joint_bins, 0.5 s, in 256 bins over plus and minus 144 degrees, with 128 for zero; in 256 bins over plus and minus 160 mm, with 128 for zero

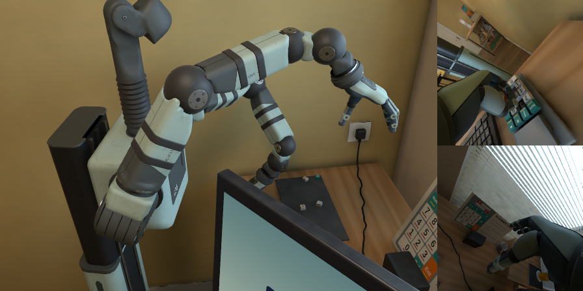R joints 155 -15 33 59 39 -54 -5, 562 15 565, 0 0 -100, 100 0 0, 81, tips 13 -10 103, 18 89 104, 3 90 105, -11 90 102. L joints 92 52 45 102 64 -24 150, 272 321 40, 1 1 -100, 96 26 2, 0, tips 14 -36 90, 16 -46 91, 6 -37 54, -8 -34 49. Torso joints 736. Base. Camera 402 -822 1065, -16 81 -56, 99 16 -6

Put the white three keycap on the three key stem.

128 128 128 128 128 128 128 255 128 128 128 128 128 128 128 128 128 128 128 128 129 116 118 103 132 116 102 35 128 137 130 127 121 129 128 128 132 128 128 131 128 128 128 128
